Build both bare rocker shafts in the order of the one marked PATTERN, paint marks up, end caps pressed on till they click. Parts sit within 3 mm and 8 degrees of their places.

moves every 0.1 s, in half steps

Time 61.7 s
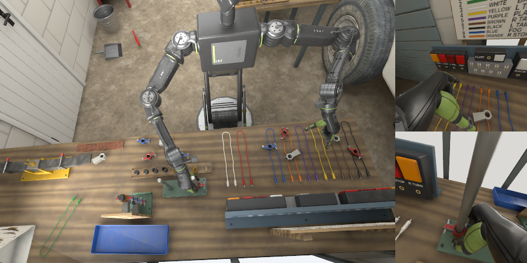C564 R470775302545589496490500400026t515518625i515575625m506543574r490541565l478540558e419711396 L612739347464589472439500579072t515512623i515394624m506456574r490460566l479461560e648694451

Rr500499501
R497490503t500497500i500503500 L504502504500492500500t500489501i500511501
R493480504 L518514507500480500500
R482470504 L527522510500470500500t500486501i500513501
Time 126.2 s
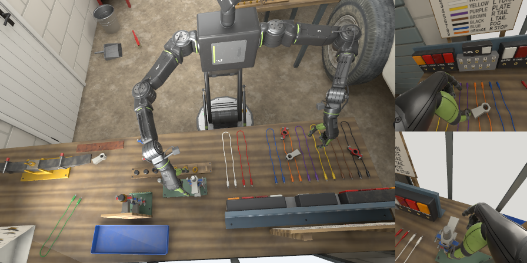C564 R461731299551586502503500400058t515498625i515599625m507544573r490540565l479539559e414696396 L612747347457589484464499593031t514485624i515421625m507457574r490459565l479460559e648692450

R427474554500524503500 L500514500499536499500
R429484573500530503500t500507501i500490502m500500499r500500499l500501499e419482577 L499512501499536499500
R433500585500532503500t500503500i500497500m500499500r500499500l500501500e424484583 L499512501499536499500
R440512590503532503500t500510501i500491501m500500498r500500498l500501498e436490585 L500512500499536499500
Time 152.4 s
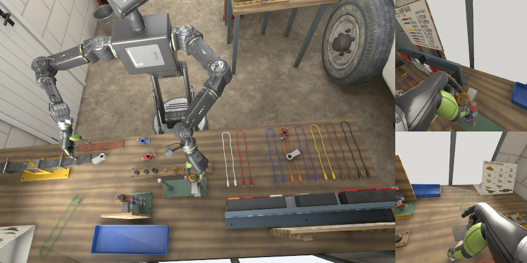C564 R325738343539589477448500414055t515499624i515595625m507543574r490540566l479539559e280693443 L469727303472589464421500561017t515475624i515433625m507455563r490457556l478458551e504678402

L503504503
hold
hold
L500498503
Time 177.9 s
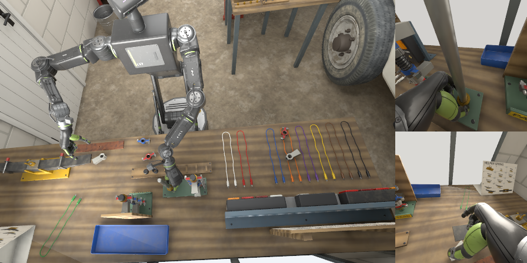C564 R325738343539589477448500414055t515499624i515595625m507543574r490540566l479539559e280693442 L432780301466589469432500574018t514477625i515432626m507455563r490458556l478458551e474717396

L501500501t500503500i500497500
Lt500505500i500495500
Lt501506500i500493500m500501505r500500503l501502502
Lt501503500m500501506r500501504l501503503
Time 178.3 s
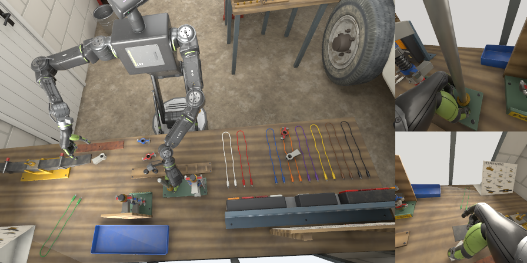C564 R325738343539589477448500414055t515499624i515595625m507543574r490540566l479539559e280693442 L432781301466589469432500574026t515482625i515426626m507456566r490458558l479459552e474717396

Lm500500506r500500505l500501504
L503490506m499500506r500500504l500501503
L507480507m499501505r500500504
L516470513r500500502l500500502
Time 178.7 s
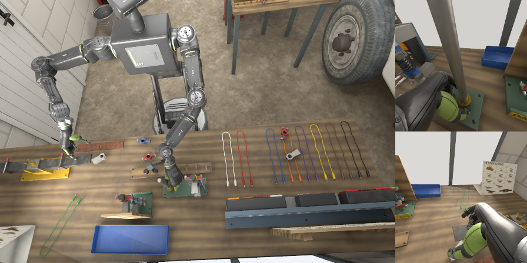C564 R325738343539589477448500414055t515499624i515595625m507543574r490540566l479539559e280693442 L433778302466589469432500574027t515482625i516424626m506457573r490458563l478461556e476717396

L526464525m500500502r500500502l501500502
L539460541500496500500t500504500i500496500e567476506
L549462553500488500500l500500502
L557464562500480500500t500503500r500501501l500500502
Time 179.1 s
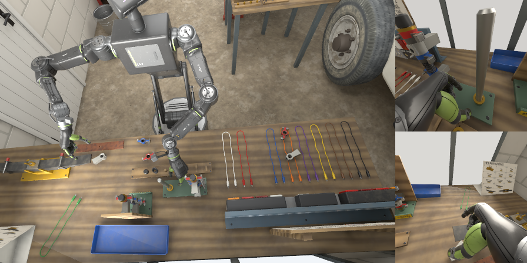C564 R325738343539589477449500414055t515499624i515595625m507543574r490540566l479539559e280692442 L442770311469589467428500569032t515485625i516421626m506456574r490458564l478461558e490712398

L566466567500476500500
L574468567501476501500r500501501e571484528
L583472564503476500500r500501501e570480532
L588478561503474500500
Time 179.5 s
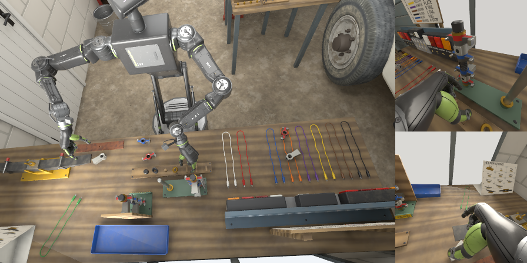C564 R325738343539589477448500414055t515499624i515595625m507543574r490540566l479539559e280693443 L458764325475589462416500555032t515486625i516421625m506456574r490460566l479461559e506709405

L591484556500474500500
L595490552500474500500
L597494547503476500500e553492543
L598500543503478500500e550486543
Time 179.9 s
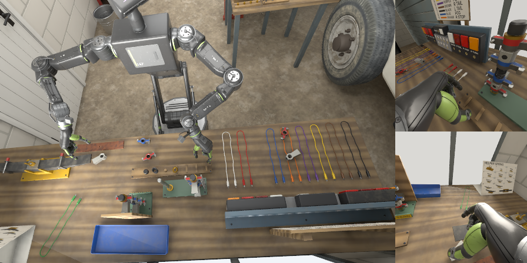C564 R325738343539589477448500414055t515499624i515595625m507543574r490540566l479539559e280693442 L479762335483589458408500538032t515486625i516421625m506456574r490460566l479461559e519708414

L599502539500478500500e547488546
L601506537500478500500e544492549
L599508536500478500500
L599510533500480500500
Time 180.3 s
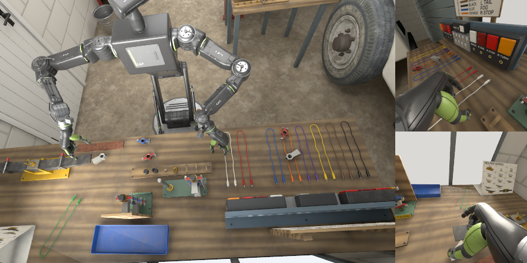C564 R325738343539589477448500414055t515499624i515595625m507543574r490540566l479539559e280693442 L501764343490589456402500522032t515486625i516421625m506456574r490460566l479461559e529706426

L599510530500482500500
L601512532500482500500
L601512532500482500500e526488545
L598514532500482500500e522488541
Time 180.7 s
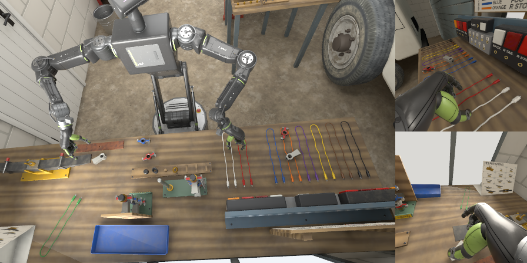C564 R325738343539589477448500414055t515499624i515595625m507543574r490540566l479539559e280693442 L524767349496589455400500509032t515486625i516421625m506456574r490460566l479461559e536704436

L598512532499484499500e519490538
L599514533501484499500e517492539
L598512535500484500500e514492537
L598514537500486500500e513492535
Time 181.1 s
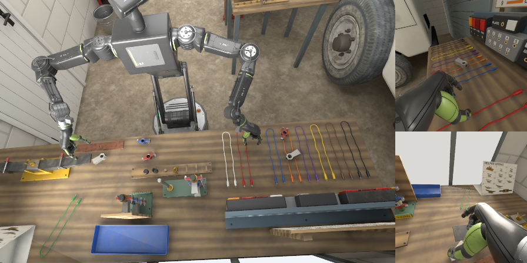C564 R326738343539589477448500414055t515499624i515595625m507543574r490540566l479539559e280692442 L546770356501589455400500497032t515486625i516421625m506456574r490460566l479461559e540702445

L599512539500486500500e512492534
L597510539500486500500e510492532
L595510540499486499500e507492524
L594508542499488499500
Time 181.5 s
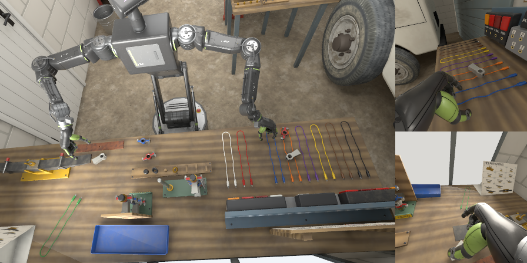C564 R326738343539589477448500414055t515499624i515595625m507543574r490540566l479539559e280693442 L567774365506589455401500487032t515486625i516421625m506456574r490460566l479461559e542700452

L595506546500488500500
L589506546500488500500
L581504543500490500500
L568502539500492500500
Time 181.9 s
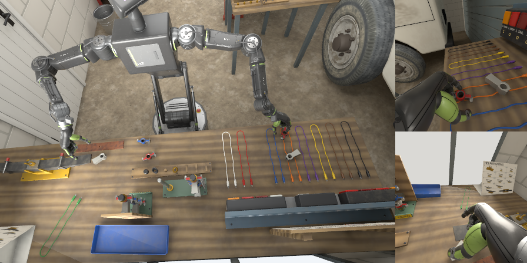C564 R326738343539589477448500414055t515499624i515595625m507543574r490540566l479539559e280692442 L587775374509589456402499479032t515486625i516421625m506456574r490460566l479461559e543699457

L551500531500494497500
L531498520500496497500
hold
L503496503
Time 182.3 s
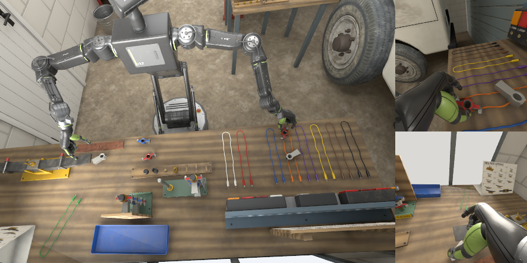C564 R326738343539589477448500414055t515499624i515595625m507543574r490540566l479539559e280692442 L593776377511589456403500476032t515486625i516421625m506456574r490460566l479461559e544699459

hold
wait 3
L494498500
hold
hold
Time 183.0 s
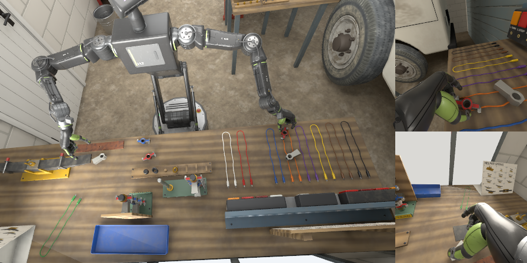C564 R326738343539589477448500414055t515499624i515595625m507543574r490540566l479539559e280692442 L592776377511589456403500476032t515486625i516421625m506456574r490460566l479461559e544699458

hold
L497516497t500498500i500502500
L496536493t500492499i500507499m500500499r500500499l500500499
L496540493t500497500i500502500m500501500r500500499l501500500
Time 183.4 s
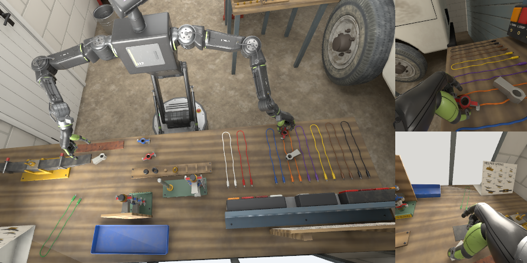C564 R326738343539589477448500414055t515499624i515595625m507543574r490540566l479539559e280692442 L592781376511589456403500476026t515482624i516425625m506456574r490460566l478461559e543701456

L499534499t500492499i500507499m500500498r500500498l500500499
L499522501t500497500i500504500m500500501r500500501l500500501
L499510504t500497500r500500501
Lt500498501i500503501m500500501
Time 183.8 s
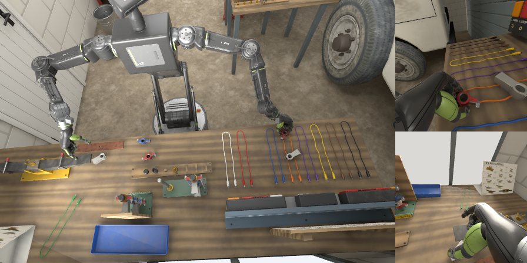C564 R326738343539589477448500414055t515499624i515595625m507543574r490540566l479539559e280692442 L592786376511589456403500476020t515478624i516429625m506457574r490460566l478461560e542704454

L499498501t500497500
Lt500496500i500504500
Lt500495500i500506500
Lt500499500
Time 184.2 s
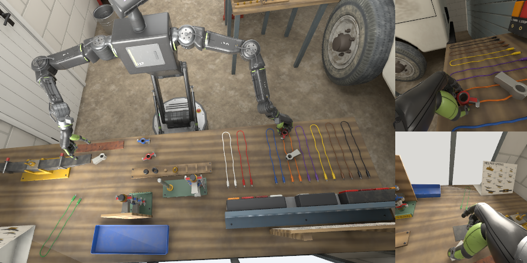C564 R326738343539589477448500414055t515499624i515595625m507543574r490540566l479539559e280692442 L592786376511589456403500476016t515475625i516432626m506457574r490460566l478461560e542704454

Lt500497499i500504499
L499494501t501490497i501509497m500500498r500500498l501500498
L497482497t501483495i502515495m500500497r500500497
L494466494t502482495i502516495m500500497l501500497
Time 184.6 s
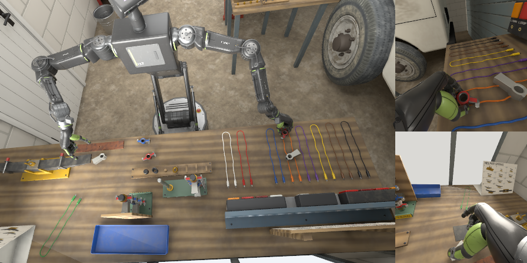C564 R326738343539589477448500414055t515499624i515595625m507543574r490540566l479539559e280692442 L592784375511589456403500476014t515474624i516433625m506456572r490460564l479461558e542703454

L484446482500502500500i502517495m500500497r500500497l501500497
L471430469m500500497r500500497
L457422458500502500500m500500497r500500497l501500498
L443422452500506500500m500500497r500500497l500500498
